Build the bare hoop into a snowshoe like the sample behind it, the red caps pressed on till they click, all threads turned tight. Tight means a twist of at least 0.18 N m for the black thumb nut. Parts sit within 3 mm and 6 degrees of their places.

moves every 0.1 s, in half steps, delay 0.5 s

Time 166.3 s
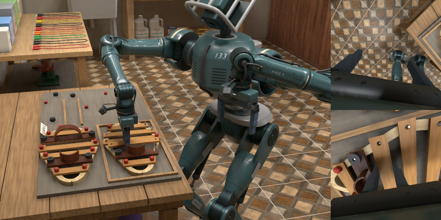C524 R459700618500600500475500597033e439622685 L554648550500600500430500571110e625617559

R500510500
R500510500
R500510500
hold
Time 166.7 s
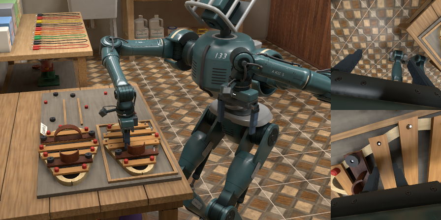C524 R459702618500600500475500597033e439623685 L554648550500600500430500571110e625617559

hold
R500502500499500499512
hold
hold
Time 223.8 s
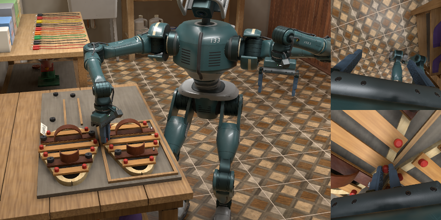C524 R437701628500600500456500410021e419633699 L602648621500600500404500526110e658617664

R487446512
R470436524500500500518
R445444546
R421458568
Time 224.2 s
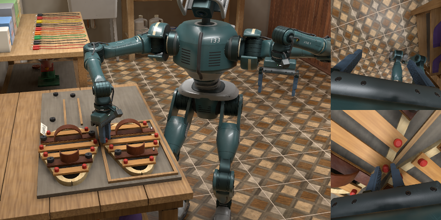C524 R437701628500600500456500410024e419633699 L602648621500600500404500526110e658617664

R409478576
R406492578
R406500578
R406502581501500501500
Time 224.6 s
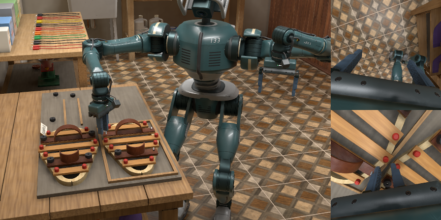C524 R433689632500600500456500410034e415628706 L602648621500600500404500526110e658617664

R409500578
R406500578
R406500578
R408504580
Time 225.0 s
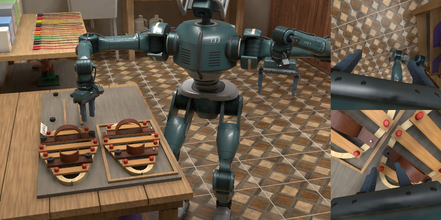C524 R414685649501600500456500410042e409628725 L602648621500600500404500526110e658617664

R409512578
R411522574
R426538561
R446550545
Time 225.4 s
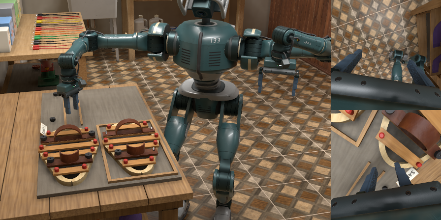C524 R394685666500600500456500410042e408629741 L602648621500600500404500526110e658617664

R472550525
R488540511
R497520500
R500506500
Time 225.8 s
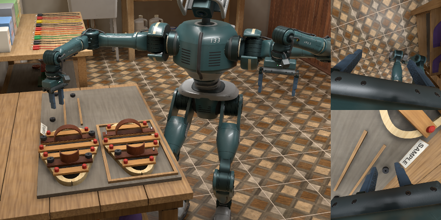C524 R375689683501600500456500410042e408631750 L602648621500600500404500526110e658617664

R501500499
R500500500
R501502499500498500500
R500510500
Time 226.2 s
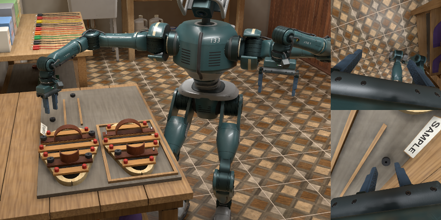C524 R370698688501600500456501410042e408631750 L602648621500600500404500526110e658617664

R500520500
R499532499
R501540499
R500536500
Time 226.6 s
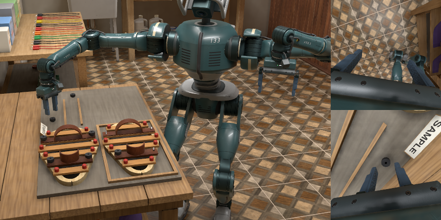C524 R370698688500600500457500410042e408631750 L602648621500600500404500526110e658617664

R500526500
hold
R500504500
hold
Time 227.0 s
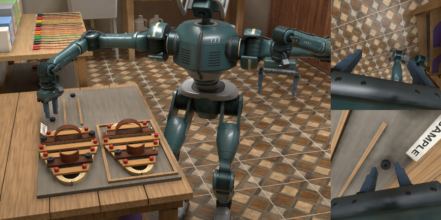C524 R370705688500600500457500410042e408632748 L602648621500600500404500526110e658617664

R500500500500500500460
R500500500500500500460
R500500500500500500463
hold
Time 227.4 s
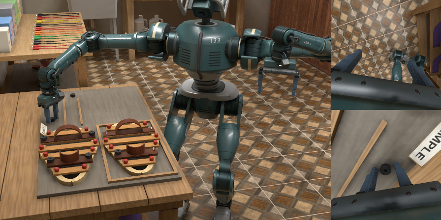C524 R370708688500600500457500410042e408633748 L602648621500600500404500526110e658617664

hold
hold
hold
hold
hold
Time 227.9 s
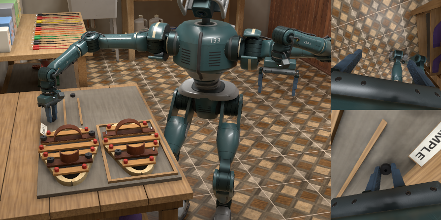C524 R370708688500600500457500410025e408633748 L602648621500600500404500526110e658617664

hold
R501502499
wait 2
R501484501
R503460500500498500500
R507428493499492501500
R519410485500484500500
R547410469500474500500
R576424450500468500500
R596454436503464500500
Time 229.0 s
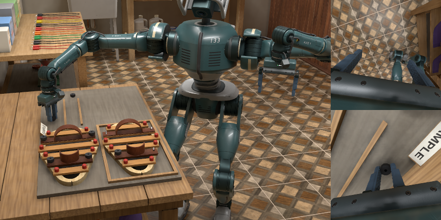C524 R370704688500600500458500409024e408632749 L601648621500600500404500526110e658617664

R606482429501462499500
R612496424499460499500
R612500427499458499500
R612502427501456499500e501494429 Le501500501
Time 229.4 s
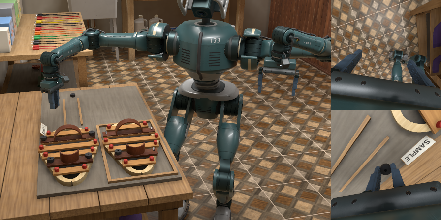C524 R380686681500600499474499403024e408630750 L602648621500600500404500526110e658617664

R612502427501454499500
R612500424499454499500
R612500427499454499500
R610500428499454499500
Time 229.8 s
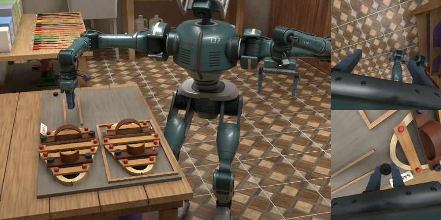C524 R403683665500600500504500400024e408631739 L602648621500600500404500526110e658617664

R613500426499454499500
R613502426500456500500
R610500428500456500500e549496402
R612500427499456499500e561496403
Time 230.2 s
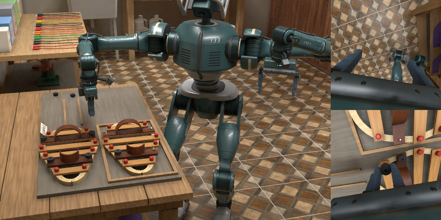C524 R427683648500600500538500408024e410630720 L602648621500600500404500526110e658617664

R612500427499460499500e570498408
R613508426499462499500e580502410
R607516428499464499500
R597530437497468500500
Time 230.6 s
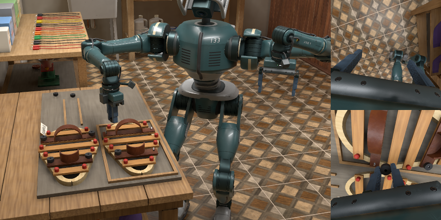C524 R451684632500600501567501426024e419630699 L602648621500600500404500526110e658617664

R578544449497476500500
R546548470500484500500
R518542487500492500500
R503524497
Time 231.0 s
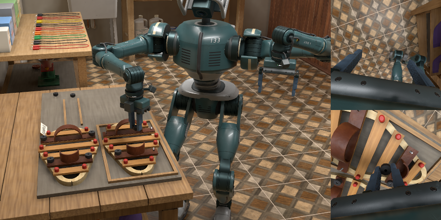C524 R474685616500600501586500448024e436631679 L602648621500600500404500526110e658617664

R500510500
hold
R499500499500500500500
hold
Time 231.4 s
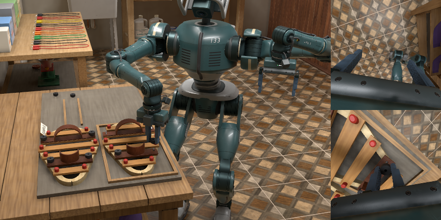C524 R485694608500600501592501460024e448635671 L602648621500600500404500526110e658617664

hold
R500502500
R500504500
R500508500
R500510500
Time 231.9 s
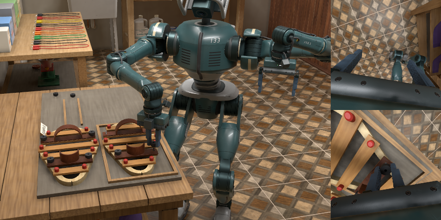C524 R485695608500600500592500461024e448636671 L602648621500600500404500526110e658617664

R500512500
R500512500
R500512500
R500512500
hold
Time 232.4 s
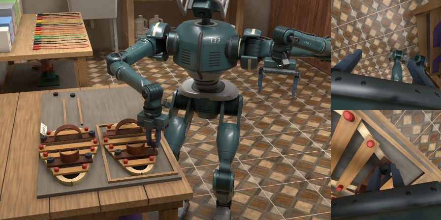C524 R485697608500600500592500460024e448636671 L602648621500600500404500526110e658617664

hold
R500504500500524500500
R500504500500550500500
R500504500500578500500
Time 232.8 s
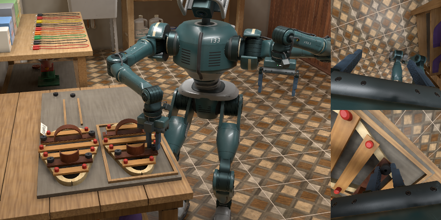C524 R485699608500600500592500460024e448638671 L602648621500600500404500526110e658617664

R500504500501602499500
R500504500501614499500
R500504500503616500500
R500504500503614500500
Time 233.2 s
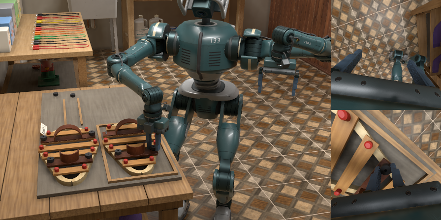C524 R485699608500600500586500450024e448638671 L602648621500600500404500526110e658617664

R500504500503614500500
R500504500503616500500
R500504500503614500500
R500504500503616500500
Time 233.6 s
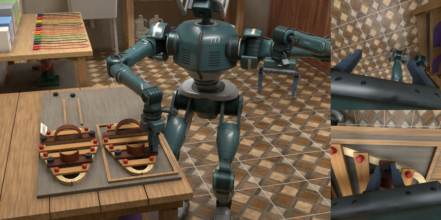C524 R485699608500600500530500405024e448638672 L602648621500600500404500526110e658617664

R500504500501616499500
R501502499501616499500
R501502499503616500500
R500502497503616500500
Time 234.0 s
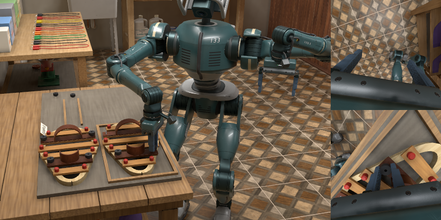C524 R485699608500600500449500414024e447639672 L602648621500600500404500526110e658617664

R499502499501616499500
R500504500500614500500
R500504500503614500500
R500504500503612500500
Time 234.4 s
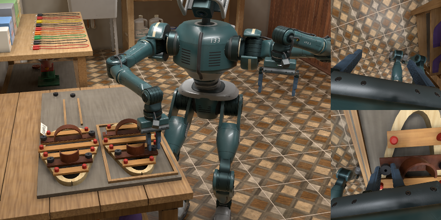C524 R485699608500600500402500481024e448640672 L602648621500600500404500526110e658617664

R499502499503614500500
R499502499503614500500
R497504500503614500500
R499504501503612500500
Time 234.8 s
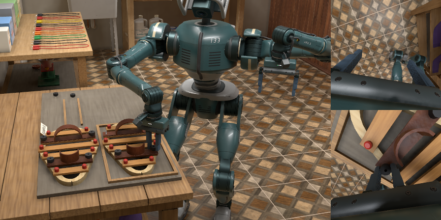C524 R486700608500600500421500561024e448641672 L602648621500600500404500526110e658617664

R499504501503608500500
R499504501503590500500e501498499
R499502501503564500500
R499502501503536500500
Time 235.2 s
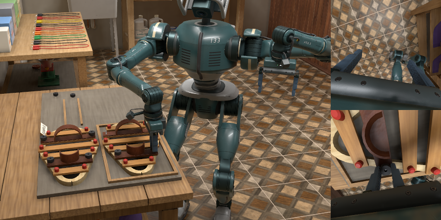C524 R486700608500600500493500600024e448642672 L602648621500600500404500526110e658617664

hold
hold
R499502501501500499510
R499502501501500499509
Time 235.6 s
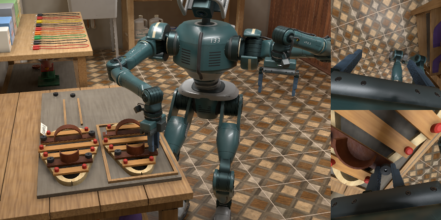C524 R486700608500600499561501579024e448642672 L602648621500600500404500526110e658617664

hold
hold
R501500501500496500500
R500500500500474500500
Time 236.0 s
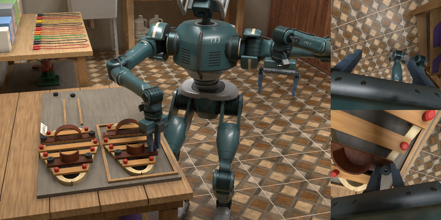C524 R486700608500600499569501573025e448642672 L602648621500600500404500526110e658617664

R500500500500448500500
R500500500500418500500
R500500500497392500500
R500500500497382500500
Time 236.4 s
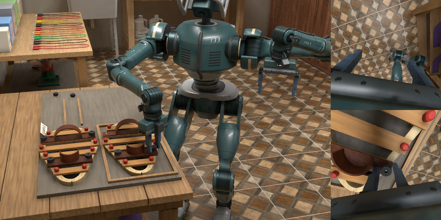C524 R485700608500600500568500573033e448642672 L602648621500600500404500526110e658617664

R500500500497380500500
R500500500499382499500
R500500500500380500500
R500500500499380501500
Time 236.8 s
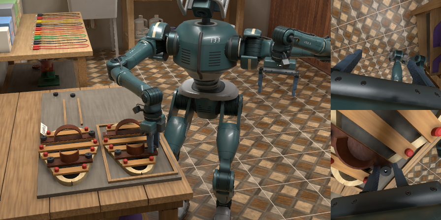C524 R485700608500600500528500596033e448641672 L602648621500600500404500526110e658617664

R500500500497378500500
R500500500497380500500
R500500500497380500500
R500500500499380499500
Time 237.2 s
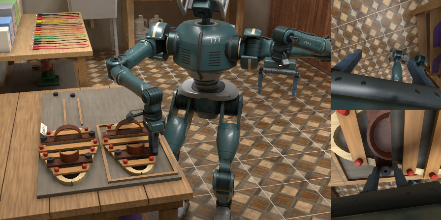C524 R485700608500600500443500582033e448640672 L602648621500600500404500526110e658617664

R500500500499380499500
R500500500497382500500
R500500500497380500500
R500500500499380501500
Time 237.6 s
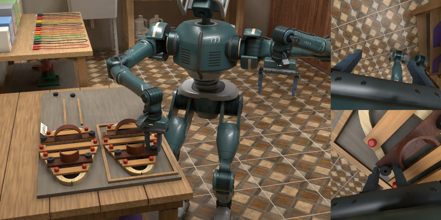C524 R485700608500600500400500507033e448640672 L602648621500600500404500526110e658617664

R500500500499380501500
R500500500500380500500
R500500500499380499500
R500500500499380499500
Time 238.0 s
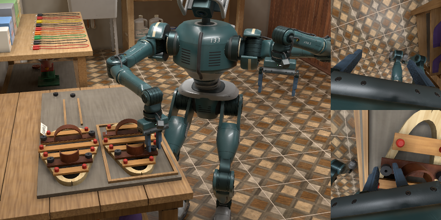C524 R485700608500600500432500426033e447639672 L602648621500600500404500526110e658617664

R500500500497380500500
R500500500499380501500
R500500500499382501500
R500498500499382499500
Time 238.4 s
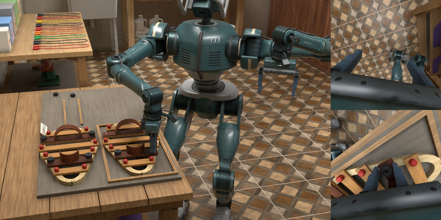C524 R485700608500600500515500401033e448639672 L602648621500600500404500526110e658617664

R500500500499384499500
R500500500499404501500
R500500500499430501467
R500500500500464500500
